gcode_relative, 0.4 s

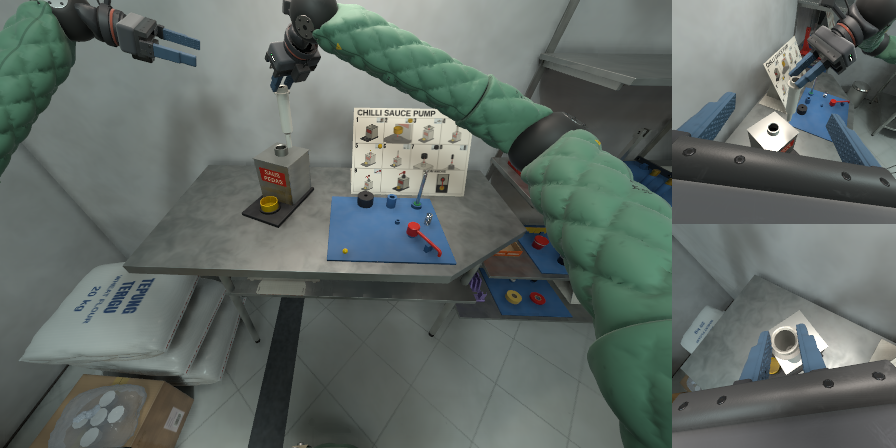R 846 174 380, 54 50 -68, 69 -73 1, 30. L 812 361 454, 33 -89 -32, -94 -31 -13, 110. Base. Camera 148 8 538, 74 2 -68, 4 -100 0

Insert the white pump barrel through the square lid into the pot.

T1 G91 G1 X15.5 Y14.4 Z-1.4 A0.0 B0.0 C0.0 S0.0
T2 G91 G1 X-0.3 Y0.0 Z0.2
